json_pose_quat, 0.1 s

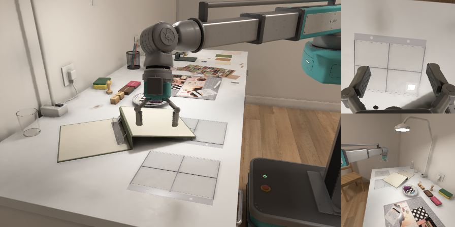R 555 708 914, -8 39 -92, 99 14 -3, 70. Camera 381 1228 1200, 24 -87 -42, -96 -26 0
{"arm": {"position": [0.555, 0.708, 0.914], "rotation": [0.161, -0.643, -0.738, -0.121], "gripper": 0.070}}

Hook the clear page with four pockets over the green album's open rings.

{"arm": {"position": [0.555, 0.708, 0.909]}}
